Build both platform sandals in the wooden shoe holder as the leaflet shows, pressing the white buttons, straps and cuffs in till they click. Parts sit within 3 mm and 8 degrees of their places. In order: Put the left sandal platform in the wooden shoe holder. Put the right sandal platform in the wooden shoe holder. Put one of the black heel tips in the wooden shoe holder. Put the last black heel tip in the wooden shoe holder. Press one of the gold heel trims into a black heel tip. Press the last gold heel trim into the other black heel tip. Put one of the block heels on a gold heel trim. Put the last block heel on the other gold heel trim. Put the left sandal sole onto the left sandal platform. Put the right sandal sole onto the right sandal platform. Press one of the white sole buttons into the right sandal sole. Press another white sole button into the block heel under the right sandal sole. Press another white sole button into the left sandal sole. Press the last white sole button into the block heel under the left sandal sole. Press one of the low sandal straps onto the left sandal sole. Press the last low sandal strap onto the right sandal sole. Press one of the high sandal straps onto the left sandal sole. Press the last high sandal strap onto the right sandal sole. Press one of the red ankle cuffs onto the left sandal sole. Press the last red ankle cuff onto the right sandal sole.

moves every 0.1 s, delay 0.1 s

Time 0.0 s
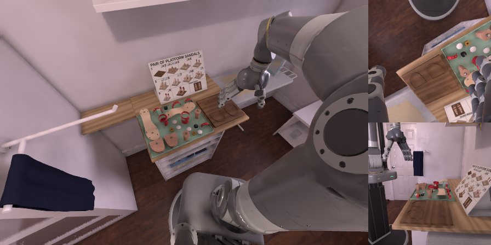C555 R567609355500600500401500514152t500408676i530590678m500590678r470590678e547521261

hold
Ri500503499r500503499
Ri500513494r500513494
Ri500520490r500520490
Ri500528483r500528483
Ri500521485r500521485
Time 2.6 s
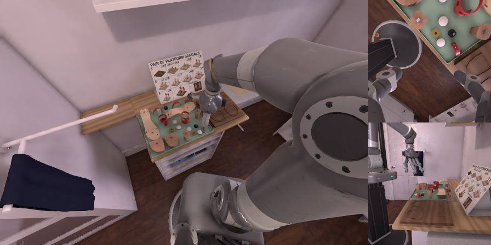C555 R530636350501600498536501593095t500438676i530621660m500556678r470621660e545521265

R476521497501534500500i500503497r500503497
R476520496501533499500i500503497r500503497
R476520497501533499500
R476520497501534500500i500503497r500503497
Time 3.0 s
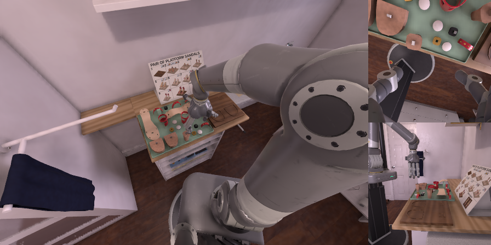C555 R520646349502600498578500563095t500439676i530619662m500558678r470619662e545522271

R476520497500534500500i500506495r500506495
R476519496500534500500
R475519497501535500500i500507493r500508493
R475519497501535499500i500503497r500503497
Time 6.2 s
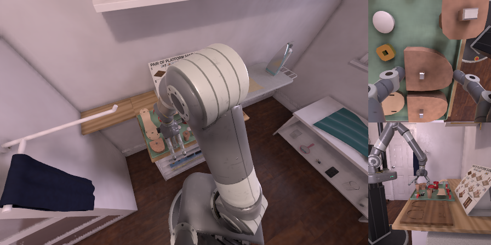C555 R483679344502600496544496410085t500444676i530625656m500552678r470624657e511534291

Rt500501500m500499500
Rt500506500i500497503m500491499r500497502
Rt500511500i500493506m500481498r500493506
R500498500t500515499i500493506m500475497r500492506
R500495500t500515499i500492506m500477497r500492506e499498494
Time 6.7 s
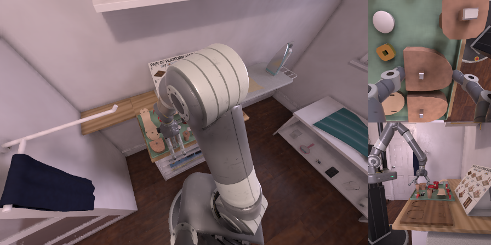C555 R483679344502600496544496410081t500446676i530621660m500550678r470620661e511534291

R500490500t500517498i500492506m500476496r500492506e498496489
R500487499i500492506r500492505e499495488
R500487500i500492505r500492505e500495489
R500489500500500500500i500492505r500492505e501496491
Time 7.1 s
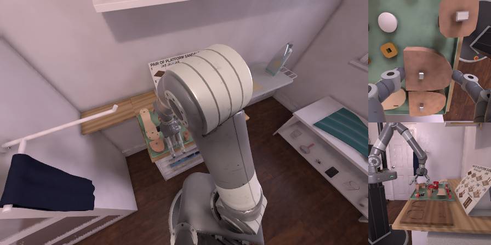C555 R483675344502600497544496410080t500446676i530612667m500549678r470610668e511533288

R500494500i500492505r500492505
Ri500492505r500492504
R500500500i500493504r500492504
Rr500493504
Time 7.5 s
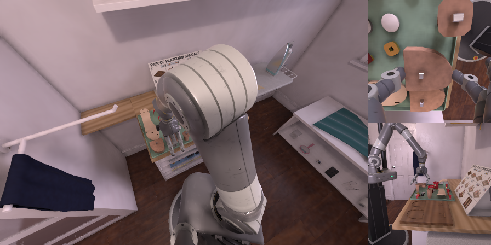C555 R483673344502600497544496410080t500446676i530602673m500549678r470600673e511532285

R500497500
R500487500
R502475501i500498501
R510468505
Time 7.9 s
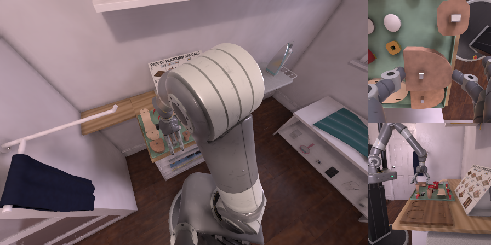C555 R483669344502600497544496410080t500446676i530599675m500549678r470595676e513531284

R521466511
R536469521500500500500
R549474528501500500500
R555483531
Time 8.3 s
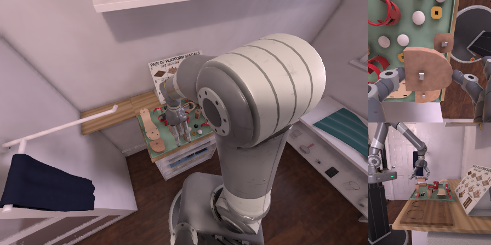C555 R495655351501600498545497410080t500446676i530598676m500550678r470595677e523526280

R556491532
R556499532501500500500
R556505532
R557509532
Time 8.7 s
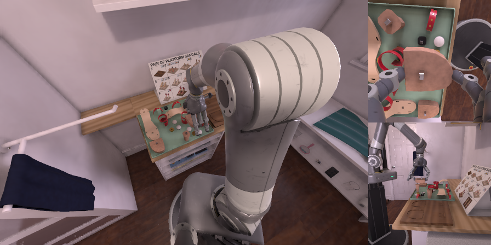C555 R520652365500600499545498411080t500446676i530597676m500550678r470595677e528526284

R557513532501501500500
R557517532
R557519531502500500500
R556520531
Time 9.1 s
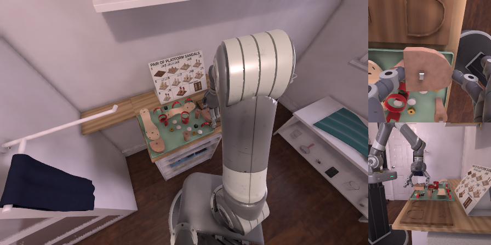C555 R545658380500600499544499410080t500446676i530597676m500550678r470595677e529532299

R556520531
R556520532
R556520532502500500500
R555517531503500500500
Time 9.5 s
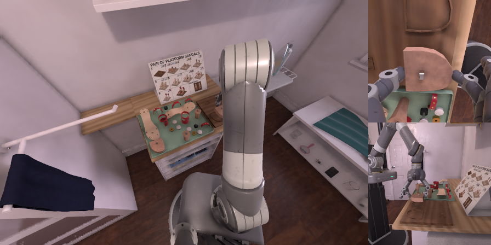C555 R570668394500600499544499410080t500446676i530597676m500550678r470595677e536542317

R550514529
R537510521
R522506513
R508501506
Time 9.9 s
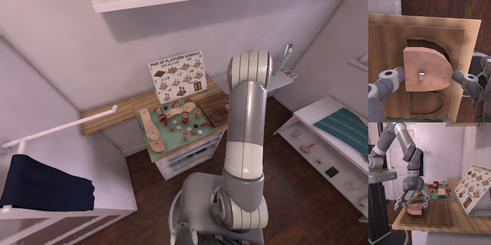C555 R589674405499600501545501410080t500446676i530597676m500550678r470595677e547554330

R501500502
hold
hold
R500499500
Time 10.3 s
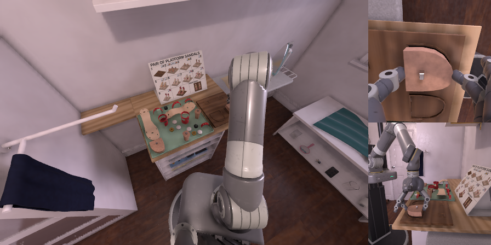C555 R591674406500600502544501410080t500446676i530597676m500550678r470595677e549555331

hold
R500500500
R499502500
R499504499499500500500
R499504499
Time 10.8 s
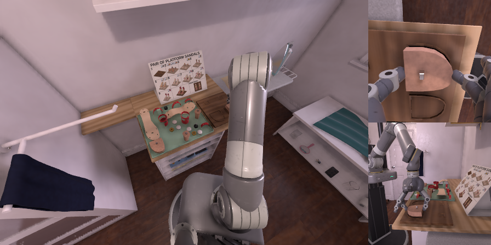C555 R591674406500600502544501410080t500446676i530597676m500550678r470595677e548555331

R500503500
R501502498
R501502498
R500503499499500499500
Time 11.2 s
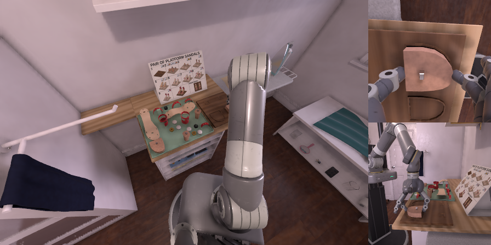C555 R591676406500600501544501410080t500446676i530597676m500550678r470595677e548556332

R500503501497500498500
R499503501496500498500
R500502501497500499500
hold
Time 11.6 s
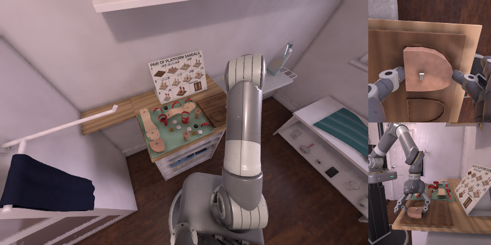C555 R591677406502600497544496410080t500446676i530597676m500550678r470595677e547558333

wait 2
Rt500508500m500487499
Rt500501500m500499500
Rt500499500m500501500
Rt500498500m500503500
Rt500497501m500503500
R500500500t500497501m500503500
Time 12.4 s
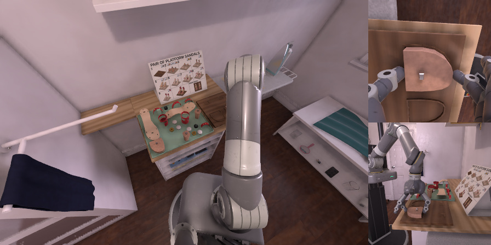C555 R591677406502600496544495410086t500443676i530597676m500552678r470595677e547559334

hold
Rt500494500i500512493m500509500r500513493
Rt500493499i500519488m500509500r500517491
Ri500520487r500517490
R497494498500497500500i500518487m500496500r500520485
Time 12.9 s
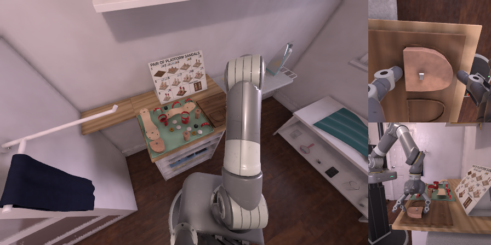C555 R591677406502600496544496410101t500437676i530611668m500561678r470608670e547559334

R492484496500492500500t500501500
R484476491500484501500r500510492
R474475485499473502500t500507500
R466477481499464502500t500501500i500501499m500494500r500499500
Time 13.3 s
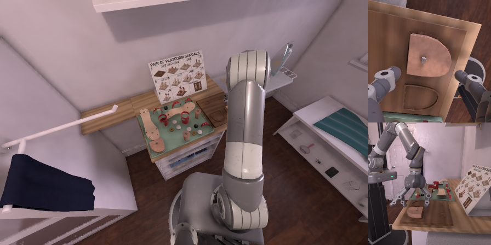C555 R586670403502600497561496421098t500436676i530623659m500557678r470625657e546554330

R459480478499458502500t500505501i500499501m500487500r500497503
R456482476499454503500t500504500i500502498m500501500r500500499
R456485475499453503500m500504500
R456487476499453503500
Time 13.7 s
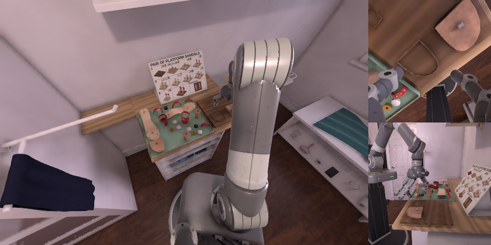C555 R567661393501600497597499476087t500441676i530622659m500551678r470623659e544541316

R455489476499454503500i500503497r500503497
R456491476499454503500r500503497
R456493475499453503500r500503497
R456495475500454503500
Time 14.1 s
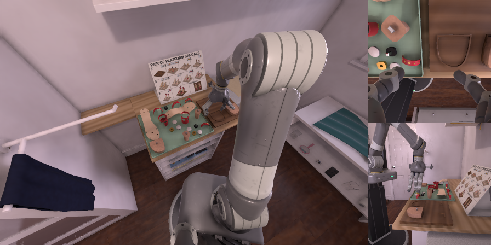C555 R548657382499600497588502547090t500442676i530622659m500555678r470619662e543533304

R456496476500454503500r500503497
R456498476500454503500r500503497
R456499476500454503500r500503497
R456500475500453503500
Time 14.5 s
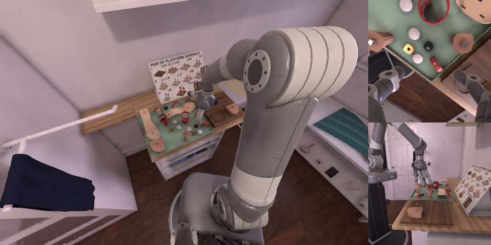C555 R528655371498600497535504594090t500442676i530622659m500555678r470616664e542528295

R456502475501453503500r500505496
R456504476501454504500r500506495
R456506476501454503500
R456507476502454503500r500505496
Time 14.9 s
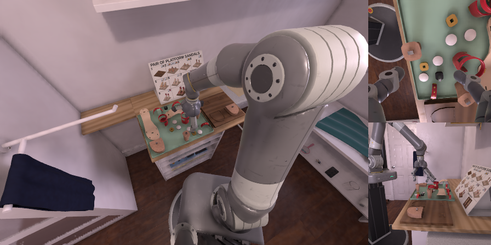C555 R508656360496600497463502593090t500442676i530622659m500555678r470618663e540527290

R456508476502454503500r500505496
R456510475502454503500r500505496
R456513476502453504500r500503497
R456514476502454504500
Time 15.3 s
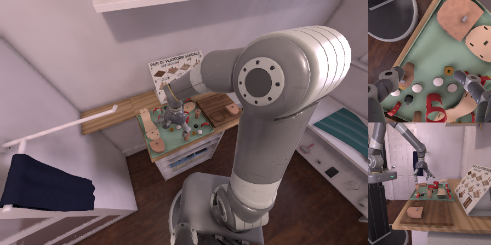C555 R488661348495600497410497544090t500442676i530622659m500555678r470623659e537527290

R457514476503454503500r500502498
R460514478503458503500
R465514481502464503500
R475511486502473502500
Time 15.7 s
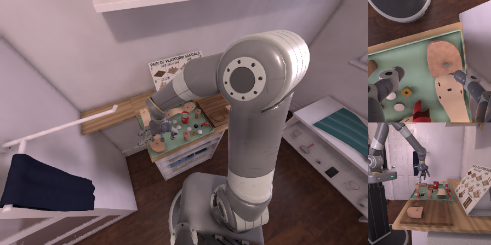C555 R470667338493600496403493478090t500442676i530622659m500555678r470625657e533530296

R485507491501484502500
R492504495500492501500
hold
hold
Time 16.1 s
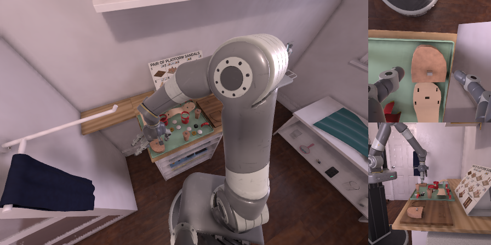C555 R463670335493600496411492456090t500442676i530622659m500555678r470625657e529533300

hold
hold
hold
R500508499
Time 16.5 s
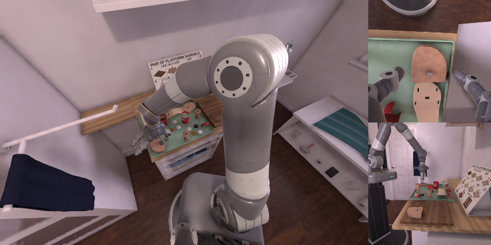C555 R464670335493600496411492456090t500442676i530622659m500555678r470625657e529533300

R499516499
R499519500
R500517500t500503500i500502498m500496500
R500513499t500504500m500495500
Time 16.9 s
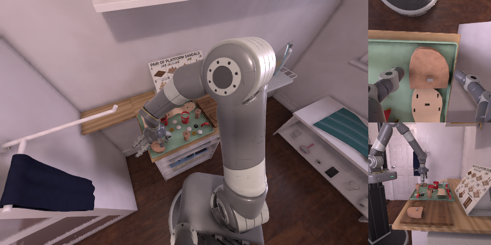C555 R463677334493600496410492456090t500442676i530622659m500555678r470625657e527535304

R500508500t500504500m500495500
Rt500504500i500503497m500495500
R501501500t500504500m500495500
Rt500504500m500495500
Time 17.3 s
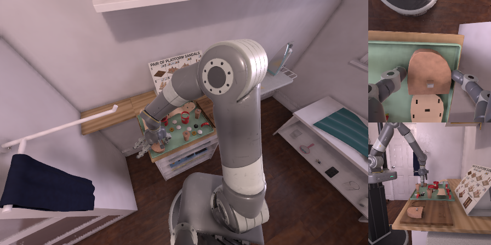C555 R463680334493600496411492456080t500446676i530621660m500549678r470625657e526537306

Rt500505500m500495500
Rt500502500
R500499500t500508499i500501499m500487498r500495504
R500497500t500513498i500497502m500479496r500493506
R500494500t500515498i500494505m500477496r500493506
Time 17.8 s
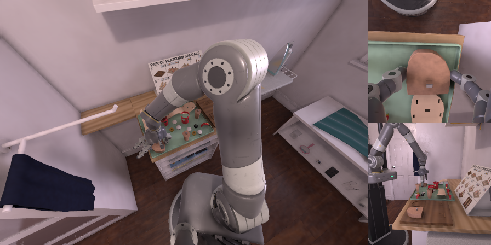C555 R463680334493600496411492456074t500449676i530620662m500546678r470622659e526537306

R500490500t500517498i500493505m500476496r500492506
R500487500i500495503r500492506
R500487500i500496503r500492506
R500489500i500493504r500492505
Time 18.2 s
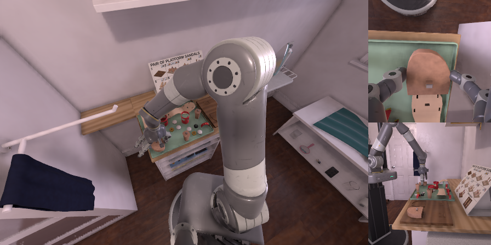C555 R463675334493600496411492456073t500449676i530610668m500545678r470613666e527535304

Rr500492505
R500498500i500497502r500492505
Ri500495502r500492505
hold
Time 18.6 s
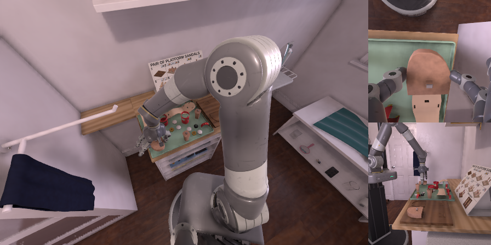C555 R463673334493600496411492456073t500449676i530605672m500545678r470604672e528534302

R502499501
R509492505i500495502r500499500
R519484510501500501500i500495502
R534477519
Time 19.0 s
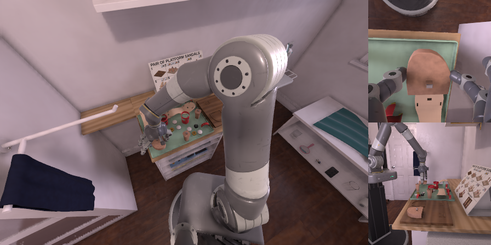C555 R466671336493600496411492456073t500449676i530598675m500545678r470598675e530533301

R547474527r500498501
R554474531500500500500
R556475532
R557477532
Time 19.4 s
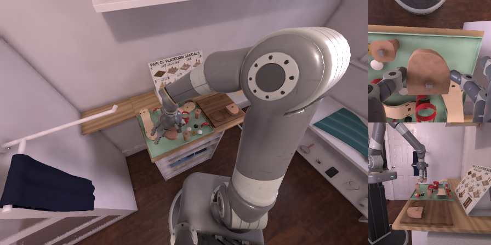C555 R487659348491600497411491456073t500449676i530595676m500545678r470597676e541528293

R557481532500500500500
R556487533501500500500
R557493533
R557499532
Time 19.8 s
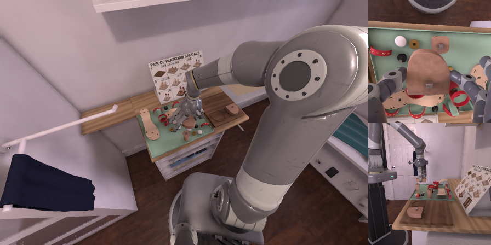C555 R512652363490600498411490455073t500449676i530595676m500545678r470597676e549526289

R557505532
R556510532501500500500
R556514532
R556520532
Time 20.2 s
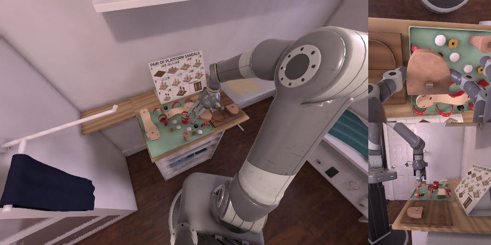C555 R537655377490599498411490455073t500449676i530595676m500546678r470597676e558530297

R555525532502500500500
R547529527
R536530520
R521527512
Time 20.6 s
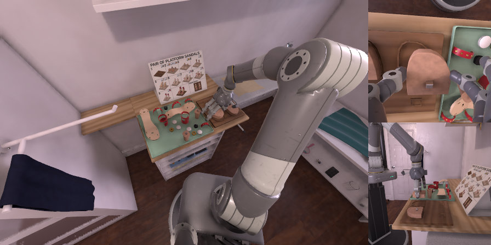C555 R559667390489599499411490455073t500449676i530595676m500546678r470597676e569539309

R508521505
R501511501
hold
hold
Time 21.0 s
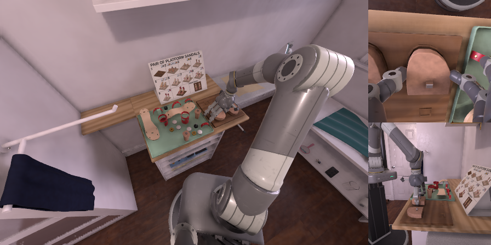C555 R563674392489599500411490455073t500449676i530595676m500546678r470597676e573545315

hold
R500501501
R500502501
R500503500
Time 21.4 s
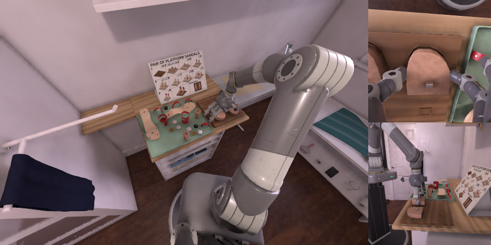C555 R563675393490599500411491455073t500449676i530595676m500546678r470597676e573544315

R500503500
R500503499
R501502498
R501503498499500499500
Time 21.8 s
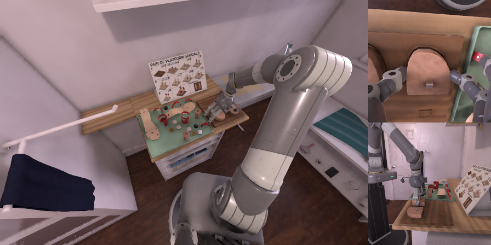C555 R563676392490599500411491455073t500449676i530595676m500546678r470597676e573545316

R500503500498500499500
R499503501497500499500
R499502501497500498500
hold
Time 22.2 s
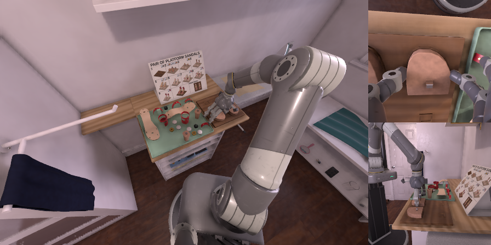C555 R563677392491600497411491456073t500450676i530595676m500546678r470597676e573546317

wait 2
Rt500508499m500488498
Rt500499500m500499500
Rt500498500m500501500
Rt500497500m500502500
Rt500497500m500503500
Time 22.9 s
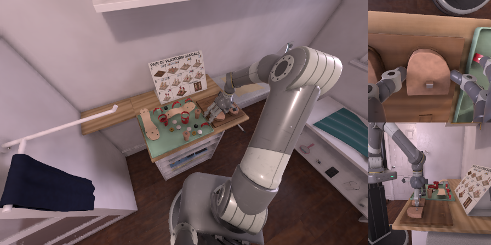C555 R563677393493600496411491456076t500448676i530595676m500547678r470597676e572547318

Rt500493500i500508496m500508500r500508496
R500497500i500519490m500508500r500516490
R500490500i500528482m500505500r500527482
R499483500t500498500m500493500
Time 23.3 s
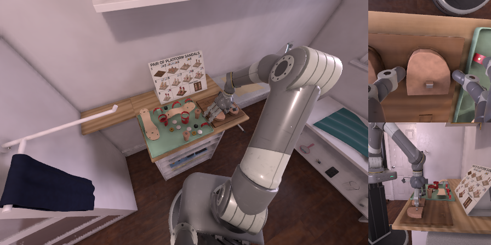C555 R563677392492600496411491456088t500443676i530603672m500554678r470604672e572547318

R496478501499500500500m500488500
R492476502499501500500t500502500m500488500
R487476503t500507500m500488500
R482477504499501500500t500511500m500488500
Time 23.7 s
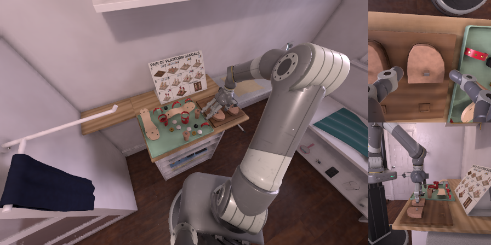C555 R561668393492600496411491456082t500440676i530624658m500545678r470623658e570543315

R478479505498502500500t500511500m500488500
R473484507498503500500t500511500m500488500
R468488508498503499500t500512500m500488500
R462491509498503499500t500512500m500488500
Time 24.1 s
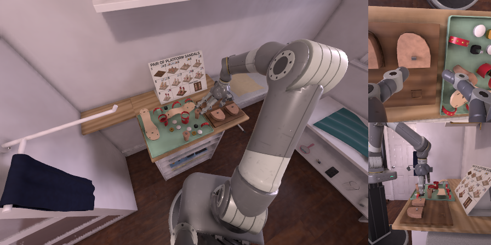C555 R551659395492600494409491459056t500452676i530624657m500531678r470623658e565541314

R457495511498503499500t500512500m500495500
R452499512498504499500t500512500m500496500
R448502512497504499500t500513500m500498500
R443504513497504499500t500513500
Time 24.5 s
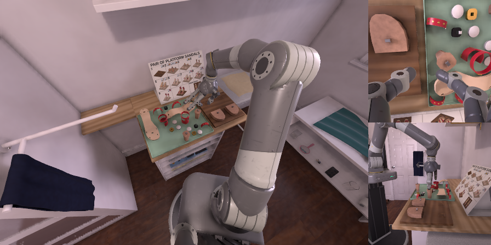C555 R533656400494599491407491464033t500465676i530624657m500522678r470623658e557544319

R439506515498505499500t500503499m500495499r500501499
R439507514498505499500t500505497i500496503m500489496r500498501
R442509513498505499500t500502499i500500499m500498499r500501499
R448510513498504499500t500508499i500497502m500494498r500501499
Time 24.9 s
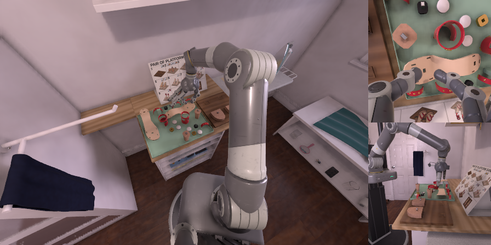C555 R506659405495599487404492472018t500474675i530623658m500516677r470622660e544553329

R453511512498504500500t500511498i500494505m500489496r500499501
R458512510499504500500t500513496m500484493r500494504
R462512509499503500500t500498501i500504497m500509503r500505496
R467512508499502499500t500494503
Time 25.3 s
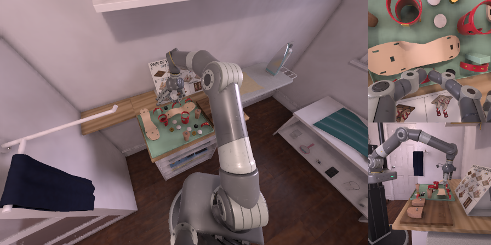C555 R485663410496599484403492479000t500484673i530618663m500505673r470618663e530566337

R473512507499502499500
R478511505500502500500m500506502
R483510504r500502498
R488507503500501500500t500499500
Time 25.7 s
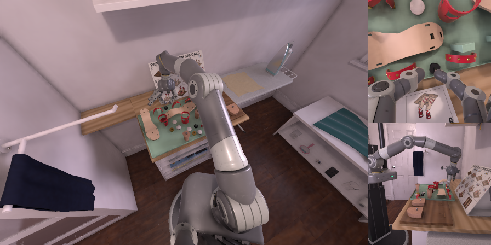C555 R472669413497598482402493482016t500479676i530624658m500519678r470623659e521578341

R492505503r500503497
R496503501
R499501500
hold
